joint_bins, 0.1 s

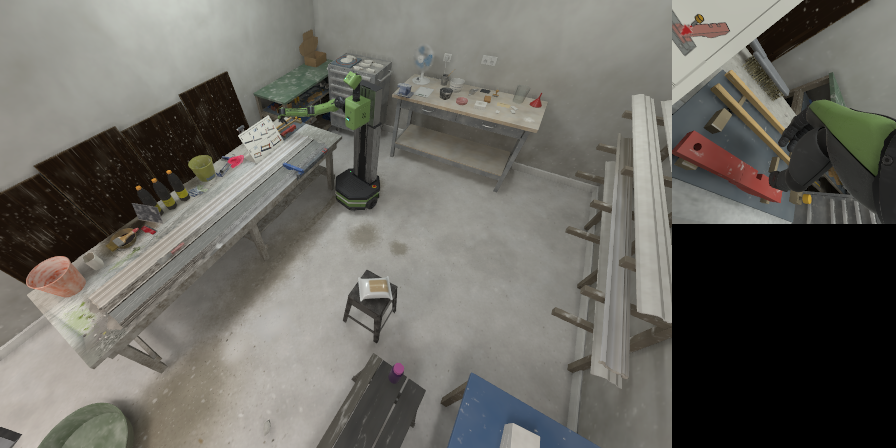R joints 35 57 48 -89 39, 360 -739 838, -45 -3 -89, 9 -100 -1, 38, tips 15 20 125, 21 73 126, 4 73 125, -12 74 122. Torso joints 599. Base. Camera 1765 1653 2388, -42 -49 -76, -73 68 -4

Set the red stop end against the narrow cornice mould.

130 128 125 130 127 100 128 128 128 128 128 128 128 128 128 128 128 128 128 128 128 128
